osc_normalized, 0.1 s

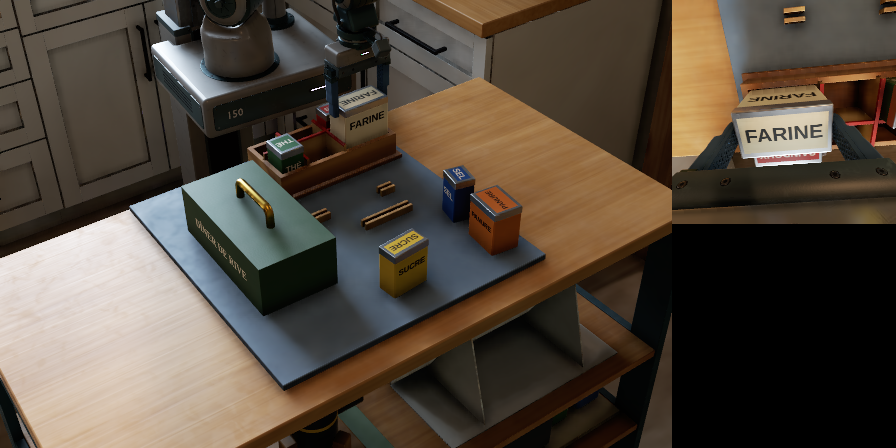R 404 84 137, 0 0 -100, 7 -100 0, 97. Base. Camera 1726 -684 1015, -70 38 -60, 49 87 -3

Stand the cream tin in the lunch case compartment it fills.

[0.001, 0.000, -0.070, 0.000, 0.000, 0.000, -0.54, 0.000, 0.000, 0.000]
